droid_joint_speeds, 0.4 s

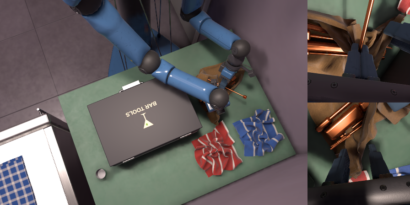R joints -38 35 68 8 -97 41, 524 164 43, 1 17 -98, 4 98 17, 37. L joints 16 -6 124 24 -99 -158, 447 228 56, 37 -31 -87, 42 -78 46, 5. Torso joints 618. Base. Camera 674 -210 1339, -21 8 -97, 37 93 0

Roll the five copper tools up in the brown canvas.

[0.00, -0.01, -0.09, 0.00, 0.09, -0.01, 0.60, 0.00, 0.00, 0.00, 0.00, 0.00, 0.00, 0.99, 0.000, 0.000, 0.000, 0.000]
